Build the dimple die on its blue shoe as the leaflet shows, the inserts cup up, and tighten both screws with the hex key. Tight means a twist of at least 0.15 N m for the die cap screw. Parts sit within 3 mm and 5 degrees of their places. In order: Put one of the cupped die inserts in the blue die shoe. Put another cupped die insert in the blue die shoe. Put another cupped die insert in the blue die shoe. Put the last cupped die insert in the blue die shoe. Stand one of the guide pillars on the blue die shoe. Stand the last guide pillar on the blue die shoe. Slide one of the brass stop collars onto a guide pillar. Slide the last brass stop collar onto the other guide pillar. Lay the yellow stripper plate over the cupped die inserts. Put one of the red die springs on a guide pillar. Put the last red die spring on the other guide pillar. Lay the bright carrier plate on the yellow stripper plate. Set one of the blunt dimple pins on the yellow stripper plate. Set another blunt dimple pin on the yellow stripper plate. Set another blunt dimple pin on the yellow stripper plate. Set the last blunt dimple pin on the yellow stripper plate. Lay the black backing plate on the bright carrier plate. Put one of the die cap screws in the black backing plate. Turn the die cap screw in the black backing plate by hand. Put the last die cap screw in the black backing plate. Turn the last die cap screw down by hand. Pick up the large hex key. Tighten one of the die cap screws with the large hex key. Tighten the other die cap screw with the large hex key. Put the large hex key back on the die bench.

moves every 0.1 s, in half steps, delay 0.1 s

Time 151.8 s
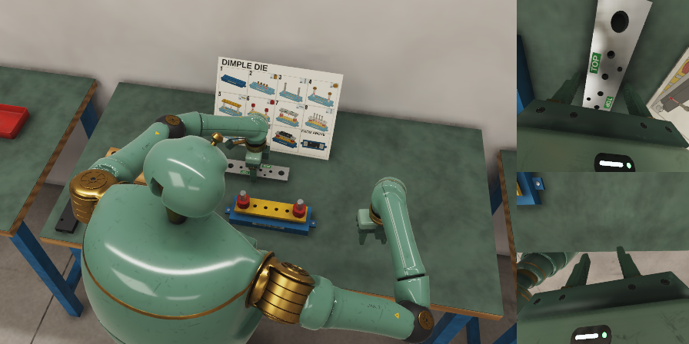C552 R582797422500600498600500503049e588764354 L504835512500600499519501598076e443752484

hold
L498498500500500500460
L498498500500500500460
L500498500500500500460
L500500500502500500490
L500500500502500500490
L500500500500500500490
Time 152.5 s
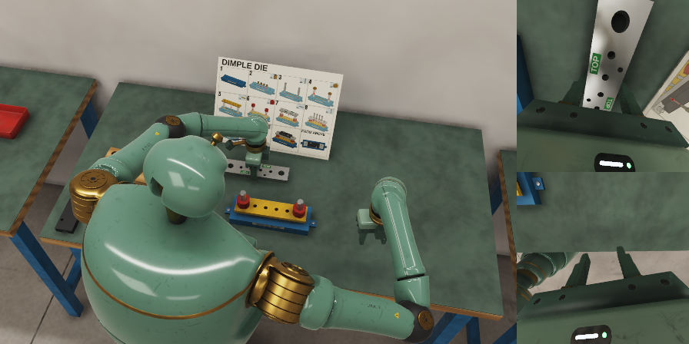C552 R582797422500600498600500503049e588764354 L503835512500600500519500598056e443752484

hold
hold
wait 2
L500472498e495474509
L503446490
L515422472
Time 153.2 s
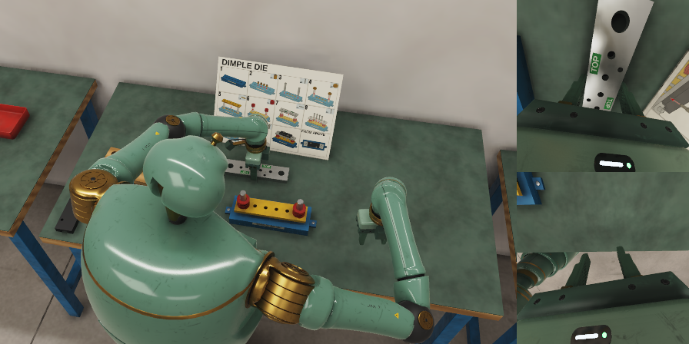C552 R582797422500600498600500503049e588764354 L503834512499600499519501598056e442748485

L524410446
L532412431
L535420427
L535430426
L535430426
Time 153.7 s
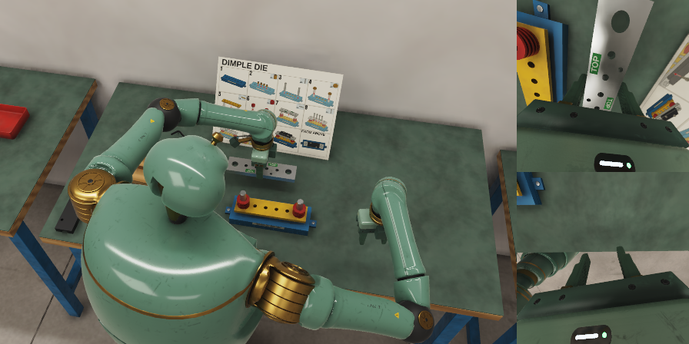C552 R582797422500600498600500503049e588763354 L510816497499600500519500598056e442735487

L533434427
L530438435e521456490
L524448448e521466490
L518460464e515472492
L508474481e509480495
